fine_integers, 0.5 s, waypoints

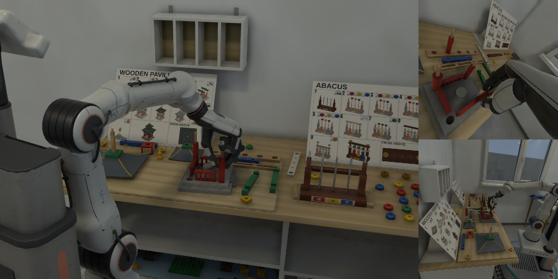R 530 -54 114, 2 -2 -100, 79 -62 2, 21, tips 21 46 177, 33 89 178, 9 88 177, -14 60 80, -32 59 73. Base. Camera -636 -694 751, 79 46 -39, 51 -86 1
52962,-5391,11420,28046,13641,158,2078,2141,4611,17693,3325,8859,17845,899,8780,17722,-1430,6015,8037,-3166,5906,7279,0,0,0

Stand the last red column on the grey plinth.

52960,-5429,13021,28044,13641,162,2913,2141,4055,17643,3341,9196,17801,898,9192,17822,-1420,5784,8960,-3021,5563,8285,3,0,0
